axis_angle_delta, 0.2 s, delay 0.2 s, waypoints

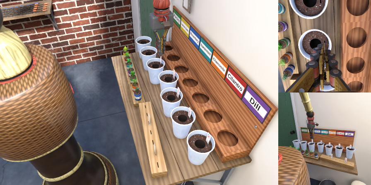R 640 -65 185, 0 0 -100, 95 -30 0, 0. Base. Camera 169 -741 722, 32 64 -70, 86 -50 -6

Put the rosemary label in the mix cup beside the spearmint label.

position: 0.1 0.0 -0.4; rotation: 0.16 0.26 0.95 0.1; gripper: 0.0
base: 0.0 -0.1 0.0
